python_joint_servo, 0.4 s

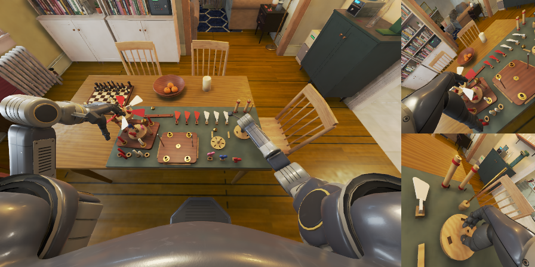R joints 34 36 -64 58 -3 -61 71, 587 -283 54, 0 0 -100, 76 -65 0, 15, tips 15 31 124, 24 60 125, 6 61 126, -10 40 64, -21 39 58. L joints 85 50 -60 118 59 -92 1, 413 340 350, 0 0 -100, -99 17 0, 96, tips 15 12 123, 21 -106 124, 4 -106 125, -13 -107 122, -28 -104 102. Torso joints 687. Base. Head 0 58. Camera 102 1 784, 53 0 -85, 0 -100 0
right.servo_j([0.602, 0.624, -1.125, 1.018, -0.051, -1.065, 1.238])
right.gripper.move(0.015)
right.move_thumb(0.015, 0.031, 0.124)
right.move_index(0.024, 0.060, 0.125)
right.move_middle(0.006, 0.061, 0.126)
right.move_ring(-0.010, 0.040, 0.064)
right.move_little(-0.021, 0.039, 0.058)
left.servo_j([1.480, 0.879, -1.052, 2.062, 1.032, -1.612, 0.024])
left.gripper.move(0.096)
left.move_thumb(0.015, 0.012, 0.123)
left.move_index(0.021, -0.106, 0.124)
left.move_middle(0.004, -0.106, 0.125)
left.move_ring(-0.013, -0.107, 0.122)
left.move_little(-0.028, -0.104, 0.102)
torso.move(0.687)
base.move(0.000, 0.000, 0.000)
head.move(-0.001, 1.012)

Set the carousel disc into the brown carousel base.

right.servo_j([0.608, 0.625, -1.122, 1.038, -0.049, -1.080, 1.230])
right.gripper.move(0.000)
right.move_thumb(0.016, 0.041, 0.121)
right.move_index(0.023, 0.054, 0.123)
right.move_middle(0.005, 0.055, 0.123)
right.move_ring(-0.010, 0.040, 0.060)
right.move_little(-0.021, 0.040, 0.055)
